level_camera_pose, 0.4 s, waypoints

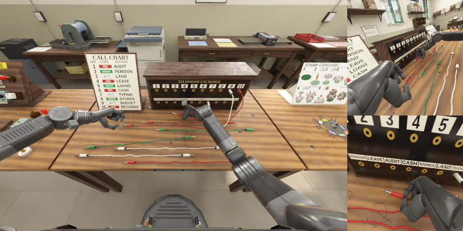R 62 576 528, -49 86 11, 23 0 97, 0, tips 18 37 106, 19 54 108, 6 44 65, -10 40 58, -21 40 53. L -266 461 370, 53 85 1, -54 35 -76, 7, tips 18 -31 106, 18 -63 108, 7 -44 74, -10 -40 66, -22 -39 60. Base. Head 0 46. Camera 611, 0 73 68, 100 0 0
R516644382451586511523500597000t500500500i500500500m500500500r500500500l500500500 L434615343553585501446535424007t500500500i500500500m500500500r500500500l500500500 B500500500 E500500

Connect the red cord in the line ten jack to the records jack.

R515643382451586511523500597000t500504498i501496498m500501499r499501499l500501499 Lt500501500m499500500r500500499
